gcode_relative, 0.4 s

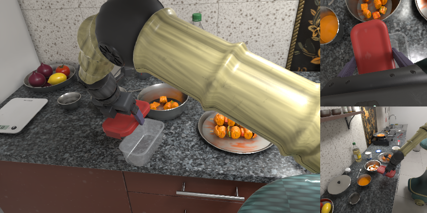R 486 493 96, 42 -11 -90, -25 -97 0, 97. Camera -146 234 583, 81 19 -56, 18 -98 -8

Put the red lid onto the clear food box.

G91 G1 X-24.3 Y-33.0 Z-1.3 A-1.5 B4.1 C-0.8 S94.0
